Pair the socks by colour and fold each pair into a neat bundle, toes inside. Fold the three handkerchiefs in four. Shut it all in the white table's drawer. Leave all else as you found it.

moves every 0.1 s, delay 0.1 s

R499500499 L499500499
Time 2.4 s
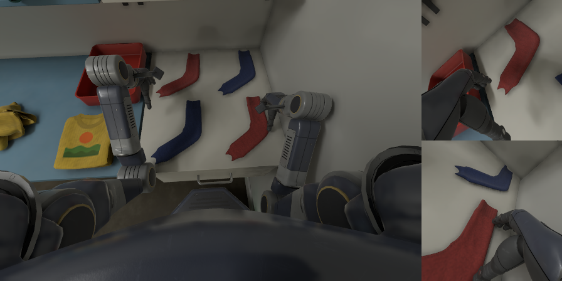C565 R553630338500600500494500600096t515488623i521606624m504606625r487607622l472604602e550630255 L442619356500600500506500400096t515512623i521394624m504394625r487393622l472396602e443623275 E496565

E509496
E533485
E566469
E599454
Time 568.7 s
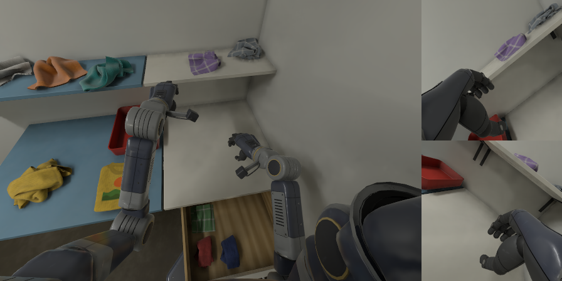C552 R523635337478592531465463586042t515518624i521575625m504575625r487576622l472577610e546634230 L467595361500583555500555417066t515494624i521413625m504413625r487413622l473412610e445626265 E490552

L522478524505497500500
L522480525505498500500
L521482526505498500500
L519487527505497500500
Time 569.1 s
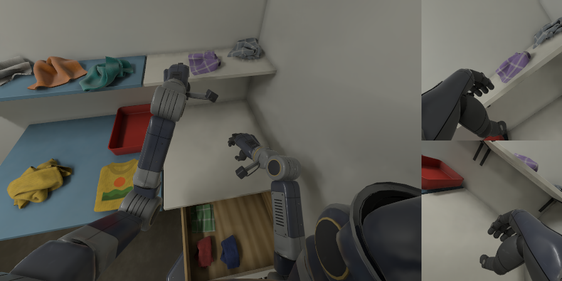C552 R523635337478592531465462586042t515518624i521575625m504575625r487576622l472577610e546634230 L478584375497579561503562421066t515494624i521413625m504413625r487413622l473412610e450619276 E490552

L517493528505497500500
L513501527504498500500
L510508524503499500500
L506512520502499500500
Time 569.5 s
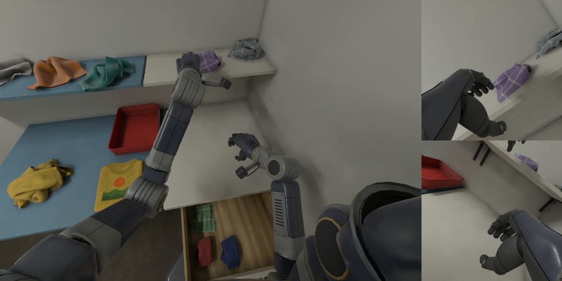C552 R523635336478592531465462586042t515518624i521575625m504575625r487576622l472577610e546634230 L485582386495576565506566425066t515494624i521413625m504413625r487413622l473412610e455612282 E490552

L504511515
L501506507
hold
hold
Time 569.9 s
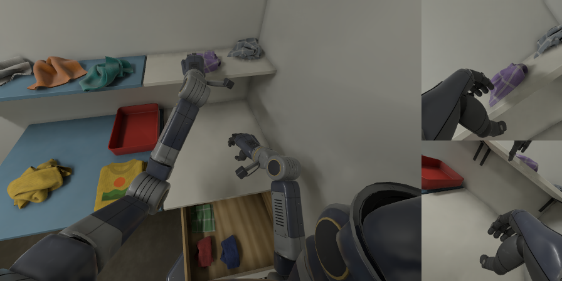C552 R523635336478592531465463586042t515518624i521575625m504575625r487576622l472577610e546633230 L487586394494575566506567426066t515494624i521413625m504413625r487413622l473412610e456610284 E490552

hold
L499500499
hold
L499500499
L499501500
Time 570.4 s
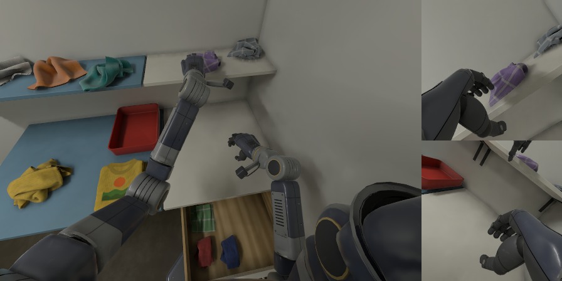C552 R523635336478592531465463586042t515518624i521575625m504575625r487576622l472577610e546633230 L487587394494574566506567426066t515494624i521413625m504413625r487413622l473412610e456610284 E490552

L498502501
L498503501
L498504501
L499504501
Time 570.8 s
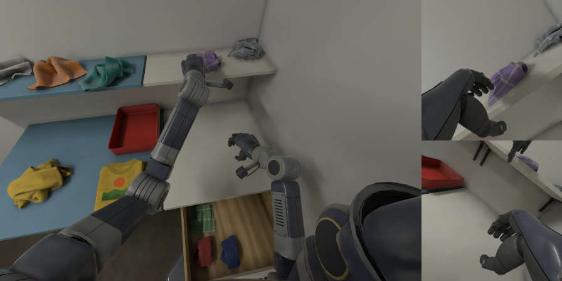C552 R523635336478592531465463586042t515518624i521575625m504575625r487576622l472577610e546634230 L487588395494574567506567426066t515494624i521413625m504413625r487413622l473412610e456610284 E490552

L499504501
L499505500
L498505500
L498505499
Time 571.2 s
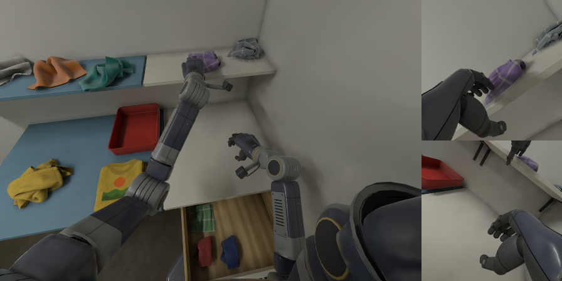C552 R523635336478592531465462586042t515518624i521575625m504575625r487576622l472577610e546634230 L487590396494574566506567426066t515494624i521413625m504413625r487413622l473412610e456611284 E490552

L499505499
L499505499
L499504499
L499504498
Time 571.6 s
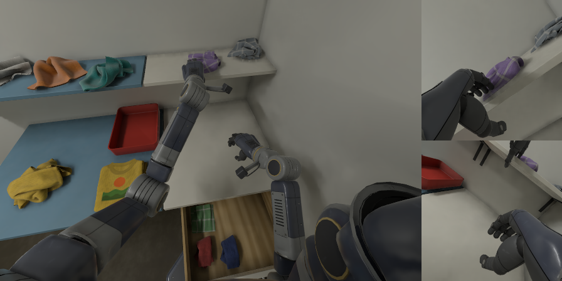C552 R523635336478592531465462586042t515518624i521575625m504575625r487576622l472577610e546634230 L487593396494574567506567426066t515494624i521413625m504413625r487413622l473412610e456611283 E490552

L499503498
hold
hold
L499502497
L499502496
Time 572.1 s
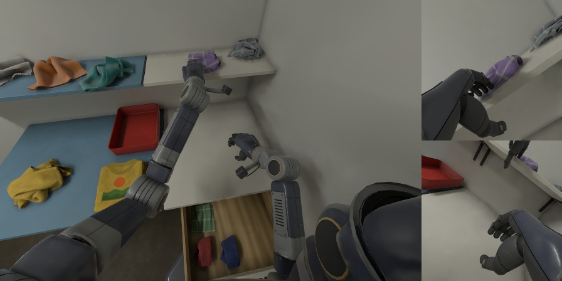C552 R523635337478592531465462586042t515518624i521575625m504575625r487576622l472577610e546634230 L487593396494574567506567426067t515494624i521412625m504412625r487413622l473412610e455612283 E490552

L500502495
L500501493i500503500
L500501492m500503500
L500501491i500504501m500503501
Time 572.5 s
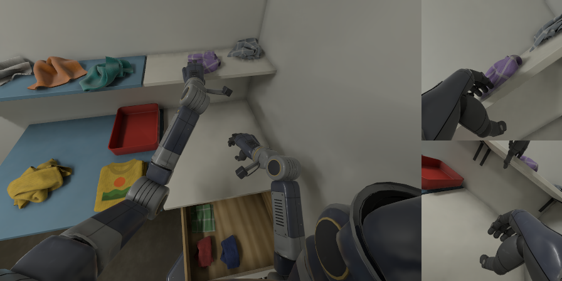C552 R523635337478592531465462586042t515518624i521575625m504575625r487576622l472577610e546634230 L487594395494574567506567426068t515494624i521411625m504411625r487413622l473412610e455613282 E490552

L501501490m500504501
L501501490
L501502490i500504500m500504500
L500502490i500504500
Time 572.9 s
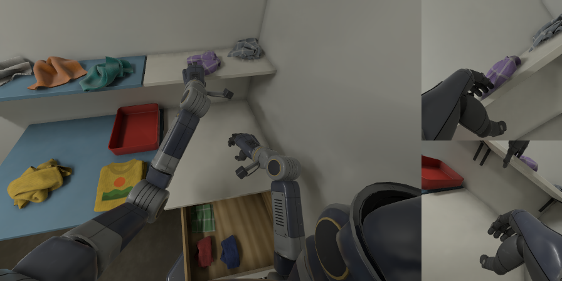C552 R523635337478592531465462586042t515518624i521575625m504575625r487576622l472577610e546634230 L487593392494574567506567426067t515494624i521412626m504411626r487413622l473412610e455615280 E490552

L500502490m500504499
L500502490i500504500
L500502491
L500502493
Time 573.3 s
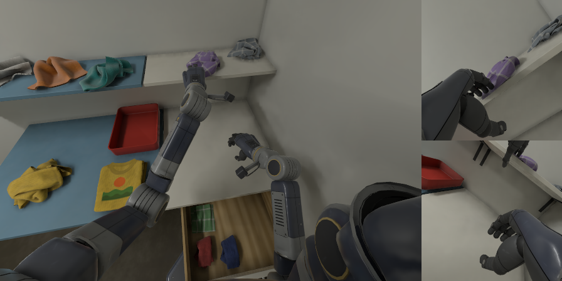C552 R523635337478592531465462586042t515518624i521575625m504575625r487576622l472577610e546634230 L488593387494574567506567426066t515494624i521412626m504413625r487413622l473412610e455616278 E490552

hold
hold
hold
L499501498t500494500i500505500m500506500r500505500l500502500
L499499497m500505500l500502500
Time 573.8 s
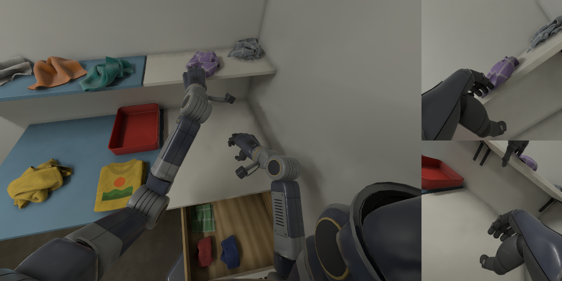C552 R523635337478592531465462586042t515518624i521575625m504575625r487576622l472577610e546634230 L488593386494574567506567426066t515494624i521413626m504413625r487413622l473412610e455617277 E490552

L499498498t500494500m500505500r500505500l499501499
L499497500t500495500i500505500m500505500r500505500l499498499
L498496501t500495500m500505500r500505500l499497498
L498496501i500505500m500505500r500505500l499494498
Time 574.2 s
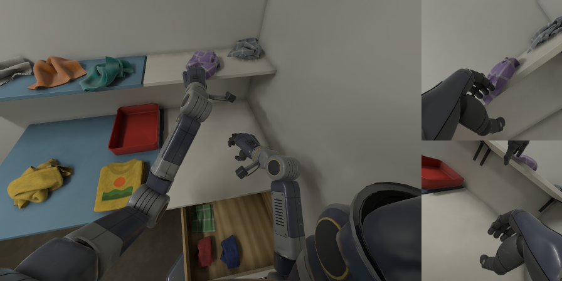C552 R523635337478592531465463586042t515518624i521575625m504575625r487576622l472577610e546634230 L488592386494574567506567426054t515486624i521418626m504418625r487420622l473418611e455617278 E490552

L498496501t500496500i500505500m500505500r500505500l499492498
L499496501t500497500i500505500m500505500r500505500
L499496500t500496500i500505500m500505500r500505500
L499496500i500505500m500505500r500505500
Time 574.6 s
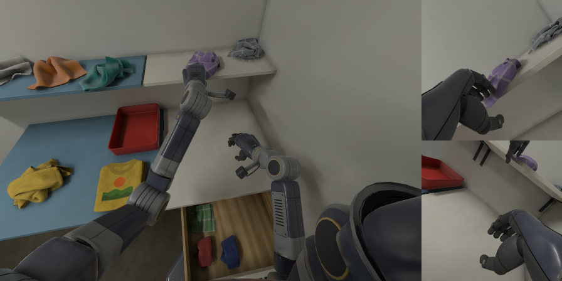C552 R523635337478592531465462586042t515518624i521575625m504575625r487576622l472577610e546634230 L488591387494575566506567426043t515482624i521424626m504424625r488426622l472411609e456615279 E490552

L499497501t500497500i500506500m500505500r500505500
L499497501t500497500i500506500m500505500r500505500
L498497501t500497500i500506500m500505500r500505500
L498497501t500497500i500506500m500505500r500505500
